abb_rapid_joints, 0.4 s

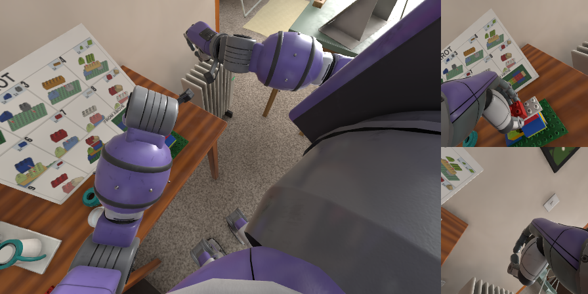R joints 36 59 -29 116 -3 -44 58, 561 -298 163, 56 -12 -82, 83 8 55, 0, tips 18 38 106, 19 56 108, 6 43 74, -10 40 66. L joints 48 0 -54 112 -16 -112 60, 425 -46 113, 0 0 -100, -97 -25 0, 27, tips 14 -24 124, 24 -66 124, 7 -66 124, -10 -43 55. Torso joints 454. Base. Head -40 66. Camera 122 -38 536, 31 -26 -91, -64 -77 0
T_ROB_R: MoveAbsJ [36.2,58.8,-29.3,115.7,-3.3,-43.9,57.8], vmax, fine, tool0;
T_ROB_R: g_MoveTo 0.0;
T_ROB_R: Set_thumb [17.9,37.8,106.5];
T_ROB_R: Set_index [18.8,56.5,107.6];
T_ROB_R: Set_middle [6.4,43.3,74.5];
T_ROB_R: Set_ring [-9.8,40.0,65.9];
T_ROB_L: MoveAbsJ [48.3,-0.4,-53.9,111.6,-15.6,-111.6,60.5], vmax, fine, tool0;
T_ROB_L: g_MoveTo 26.6;
T_ROB_L: Set_thumb [14.3,-23.9,124.2];
T_ROB_L: Set_index [23.9,-65.5,124.5];
T_ROB_L: Set_middle [6.9,-65.6,124.5];
T_ROB_L: Set_ring [-10.3,-43.1,55.4];
Set_torso [454.3];
Set_base [0.0,0.0,0.0];
Set_head [-39.9,66.0];

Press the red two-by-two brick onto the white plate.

T_ROB_R: MoveAbsJ [36.2,58.8,-29.3,115.6,-3.3,-43.9,57.8], vmax, fine, tool0;
T_ROB_R: Set_thumb [18.0,37.7,106.6];
T_ROB_R: Set_index [18.7,56.4,107.6];
T_ROB_R: Set_middle [6.3,43.3,74.7];
T_ROB_R: Set_ring [-9.8,40.0,66.0];
T_ROB_L: MoveAbsJ [48.7,-0.7,-53.5,112.0,-15.4,-112.5,60.0], vmax, fine, tool0;
T_ROB_L: g_MoveTo 33.6;
T_ROB_L: Set_thumb [14.2,-19.1,123.3];
T_ROB_L: Set_index [24.0,-70.8,124.7];
T_ROB_L: Set_middle [7.4,-70.9,124.5];
T_ROB_L: Set_ring [-10.3,-42.6,56.4];
Set_base [-0.1,0.1,0.0];
